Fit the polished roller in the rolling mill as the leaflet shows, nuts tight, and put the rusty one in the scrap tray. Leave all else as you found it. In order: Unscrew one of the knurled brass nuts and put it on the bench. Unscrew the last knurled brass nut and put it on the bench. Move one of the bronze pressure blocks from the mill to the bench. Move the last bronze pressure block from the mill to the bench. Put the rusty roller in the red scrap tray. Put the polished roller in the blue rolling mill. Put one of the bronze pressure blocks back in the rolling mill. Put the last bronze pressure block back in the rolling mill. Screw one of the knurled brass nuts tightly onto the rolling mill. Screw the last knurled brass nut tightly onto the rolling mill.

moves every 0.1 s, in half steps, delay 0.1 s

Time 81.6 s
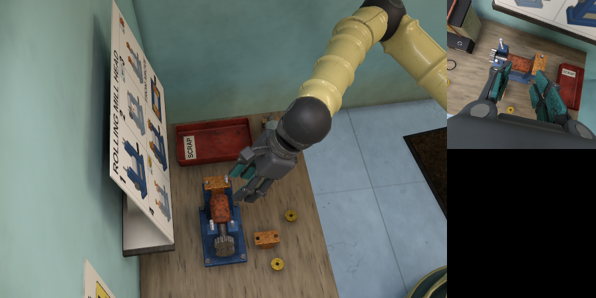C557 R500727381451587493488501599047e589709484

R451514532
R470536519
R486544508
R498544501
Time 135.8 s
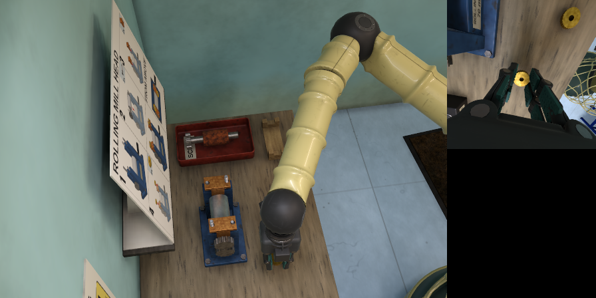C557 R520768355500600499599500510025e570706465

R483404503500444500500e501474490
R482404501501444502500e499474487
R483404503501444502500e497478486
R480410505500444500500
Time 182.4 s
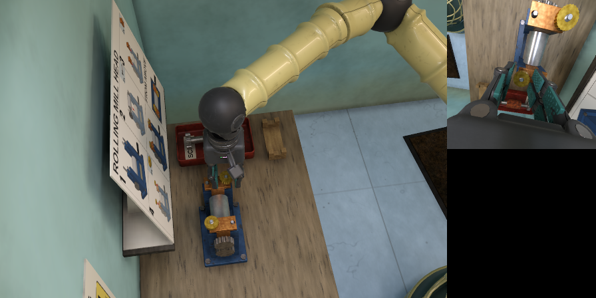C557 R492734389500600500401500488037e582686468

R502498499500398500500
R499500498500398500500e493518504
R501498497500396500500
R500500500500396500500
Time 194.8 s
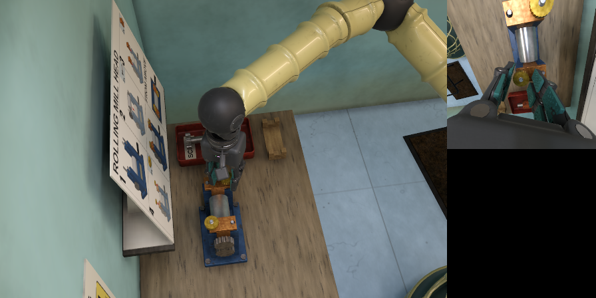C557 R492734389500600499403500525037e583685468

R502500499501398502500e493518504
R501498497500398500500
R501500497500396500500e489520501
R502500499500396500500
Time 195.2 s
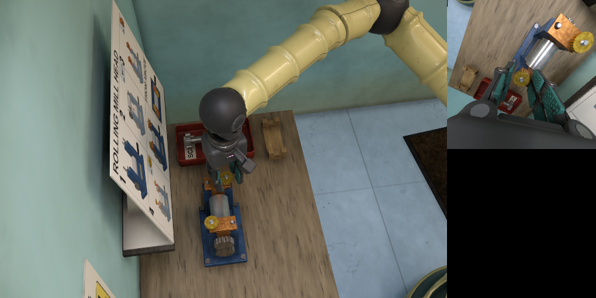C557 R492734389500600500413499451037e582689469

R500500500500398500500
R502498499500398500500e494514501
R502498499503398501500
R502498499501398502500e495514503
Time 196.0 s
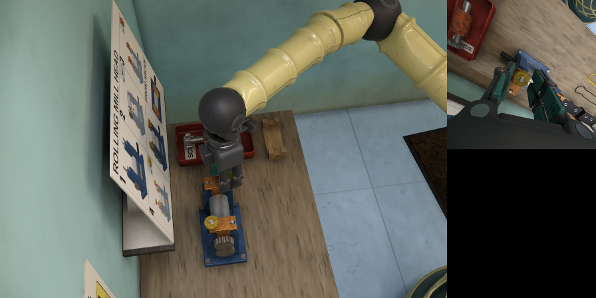C557 R492734389500600500549500413037e579695470

R501498497500398500500
R501498497501398502500
R502498499501398502500e497512502
R502498499500398500500
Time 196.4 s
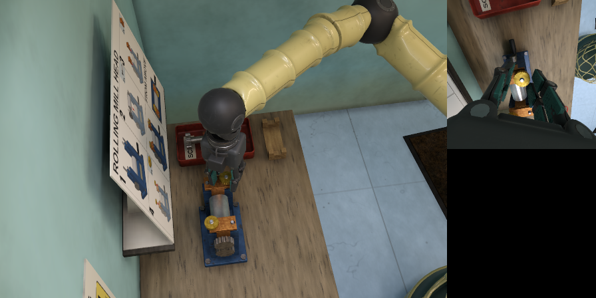C557 R492735389500600499596500474037e578697470

R500500500500398500500
R502498499500396500500e496510500
R502498499500396500500
R499500498501398502500
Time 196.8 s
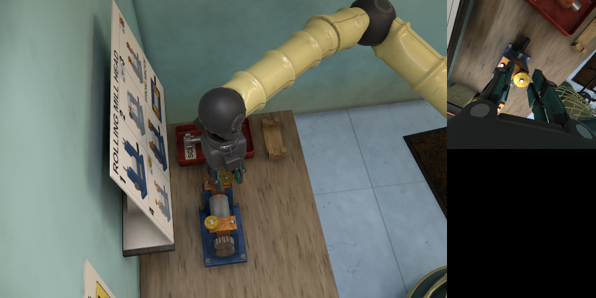C557 R492734389500600499587500550037e578700471

R501500497501398502500e496510500
R503498498500398500500
R502498499500398500500
R500498500500398500479
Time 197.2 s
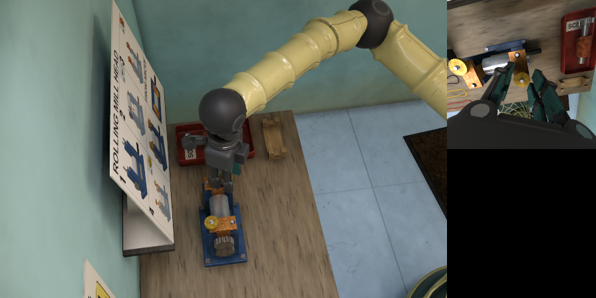C557 R492735389500600499527501596037e577702471

R502500499500426500500e496508500
R502500499500466500500
R499500498500520500500
R499500498500568500500
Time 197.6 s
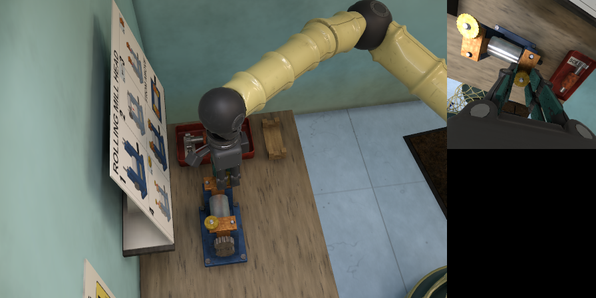C557 R492734389500600499473501596025e576703471

R499500498500594500500e502496499
R500500500500600500500
R500500500500600500500
R499500498500600500500e502492499
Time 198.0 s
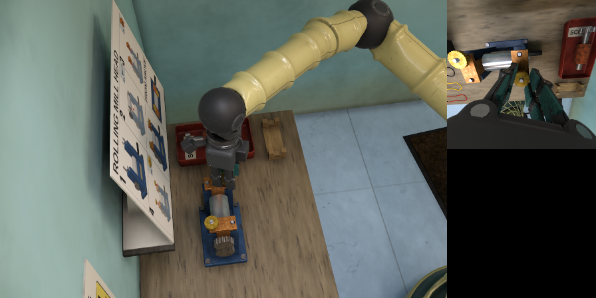C557 R492734389500600499534501594025e577701471

R499500498500600500500
R499500498500600500500
R499500498500600500500e502494499
R499500498500600500500
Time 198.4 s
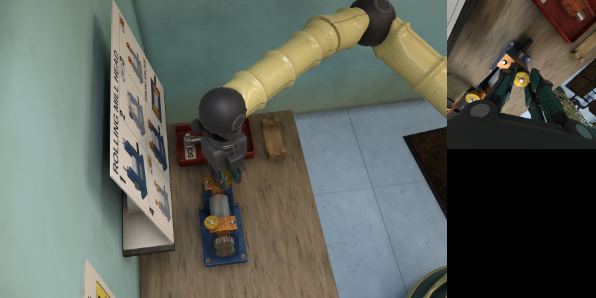C557 R492734389500600499589500545025e578699471

R499500498500600500500
R499500498500600500500e504492500
R499500498500600500500
R499500498500602500500
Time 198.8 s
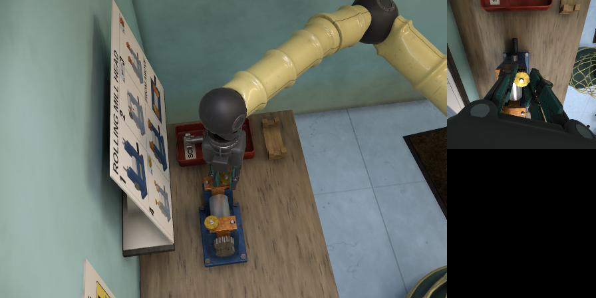C557 R492735389500600500596500471025e578697470

R499500498500604500500e502494499
R499500498500604500500
R499500498500604500500
R499500498500606500500e503490498
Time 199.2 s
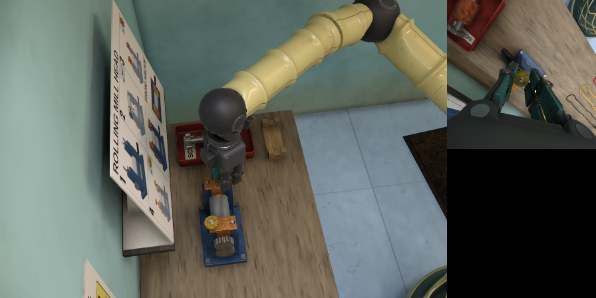C557 R492735389500600500548500412025e579695470

R499500498500606500500
R500500500498604501500
R500500500498604501500e506488499
R500500500500604500500
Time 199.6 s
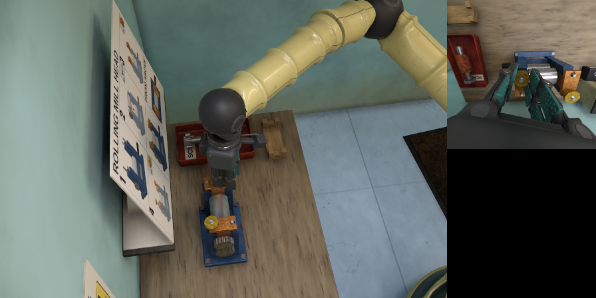C557 R492735389500600500471500404025e580692470

R499500498500604500500e505486497
R499500498500604500500
R499500498500604500500e505486497
R500500500500606500500
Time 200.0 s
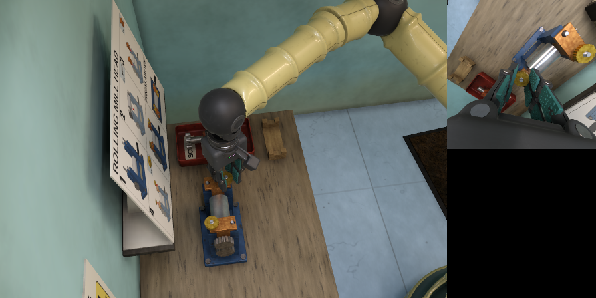C557 R492735389500600500411500453025e581689469

R500500500500606500500e507482496
R500500500500602500500
R500500500500568500500
R500500500500526500500
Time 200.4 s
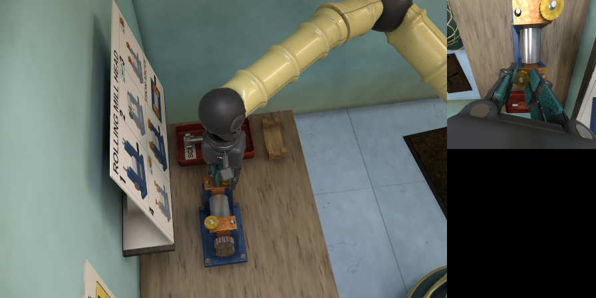C557 R492735389500600500405500531025e583685468

hold
hold
R499500498500496500515
R499500498500486500512e497508502
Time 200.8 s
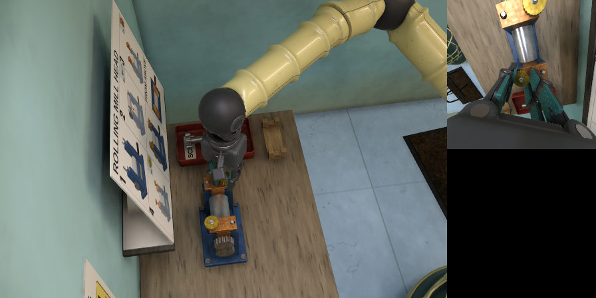C557 R492735389500600500409500541025e583684467

R502500499500452500500
R502498499500416500500e495520507
R502498499500400500500
R500500500500398500500e494518506
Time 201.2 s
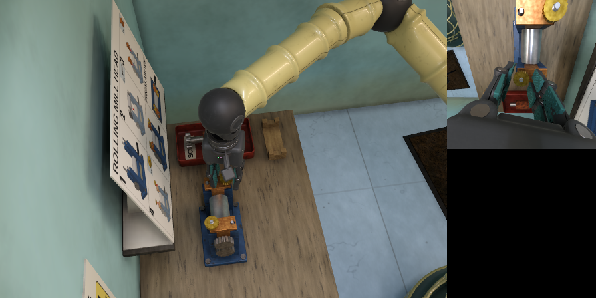C557 R492735389500600500400500507037e582687468

R502498499501400502500
R501498497501400502500e493518504
R501498497500398500500
R502500499500398500500
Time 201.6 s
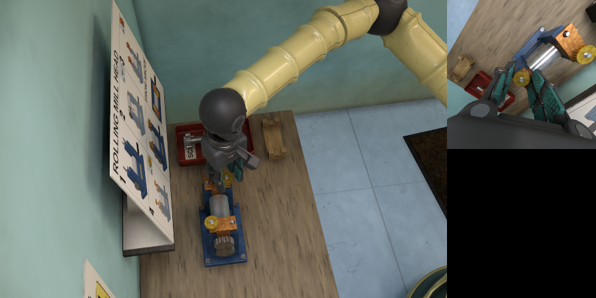C557 R492734389499600500424499435037e581690469

R502500499500398500500e495516503
R502498499502398499500
R499500498500398500500
R501498497500398500500e495516503
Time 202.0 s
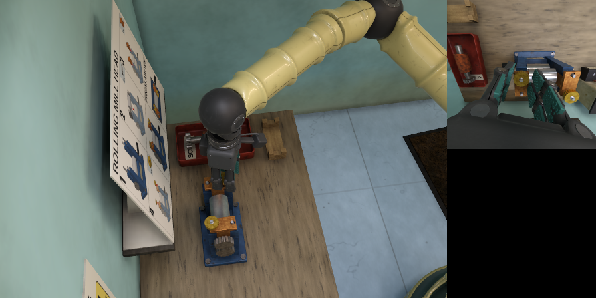C557 R492735389500600500491500400037e580693470

R502498499501398502500
R500500500500400500500
R502498499500400500500
R502498499500398500500e495514503
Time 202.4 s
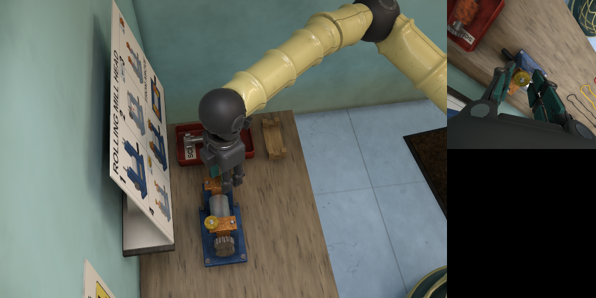C557 R492735389500600499563500423037e579696470

R502500499501398502500
R500502500501398502500
R502498499500398500500e496510500
R501498497502400499500
